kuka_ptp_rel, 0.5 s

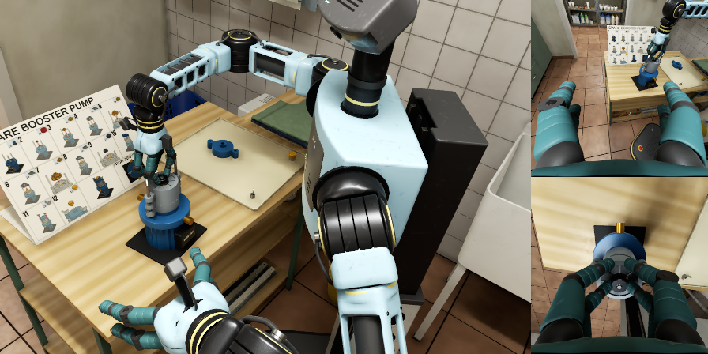R joints 89 40 -91 100 -91 89 -5, 475 -140 999, 0 0 -100, -42 -91 0, 12, tips 19 -14 131, 19 14 131, -19 17 132, -19 -18 132. L joints -20 40 66 132 -65 92 -116, 339 335 1182, 59 -68 -43, -73 -68 8, 112, tips 19 66 131, 19 -66 131, -19 -66 131, -19 66 131. Torso joints 742. Base. Camera 220 686 1670, -1 -78 -62, -100 -4 8

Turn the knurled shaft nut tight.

R: PTP_REL {A1 -0.11, A2 0.28, A3 0.10, A4 0.14, A5 0.02, A6 0.10, A7 2.94}
R: SET_middle({middle_x 0.0, middle_y -3.0, middle_z -2.0})
R: SET_ring({ring_x 0.0, ring_y 2.8, ring_z -2.1})
